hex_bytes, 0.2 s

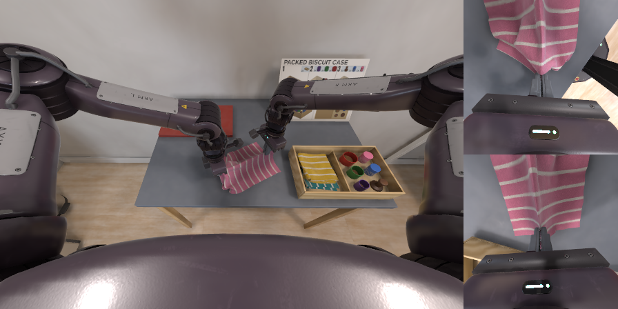R 150 549 381, -3 100 -2, -44 0 90, 2. L -51 549 284, 4 100 1, 31 0 -95, 2. Base. Head 0 56. Camera 625, 0 83 55, 100 0 0

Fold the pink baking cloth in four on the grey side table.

8207E56E27F980384EF907AB7EB6E18058047B7F8E800800800800800
